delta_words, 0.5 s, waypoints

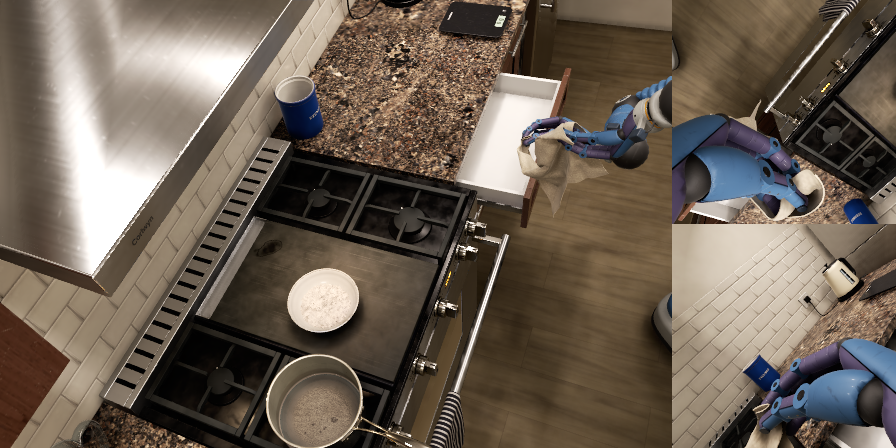R 282 1200 1103, -98 0 -19, -19 0 98, 0, tips 14 38 144, 23 52 142, 6 54 143, -11 46 138. L 304 981 906, -86 20 48, -18 -98 9, 0, tips 13 -37 144, 23 -45 142, 5 -48 143, -11 -42 138. Camera 2310, -14 79 60, 99 17 0

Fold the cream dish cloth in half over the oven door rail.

R open 17t501487500i500505500m500503499r500510500 L right 0t505473495i496514493m500510495r500499500
